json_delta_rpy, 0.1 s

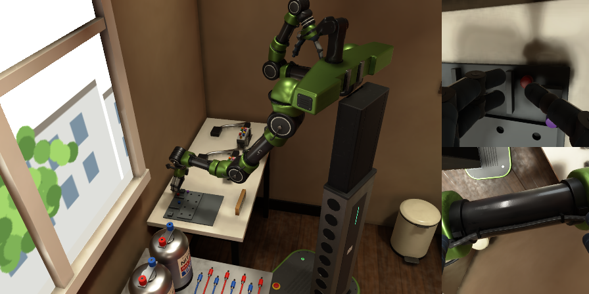R 275 -196 1551, 0 0 -100, 100 0 0, 126, tips 0 -75 146, 12 74 147, -12 74 147. L 645 392 906, 5 34 -94, 38 -88 -29, 18, tips 0 18 145, 12 -17 147, -12 -17 146. Base. Camera -663 1274 2261, 60 -56 -58, -71 -70 -5

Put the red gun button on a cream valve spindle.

{"left": {"position": {"x": 1.6, "y": -1.0, "z": -0.2}, "rotation": {"roll": 1.1, "pitch": -2.2, "yaw": 3.0}}}
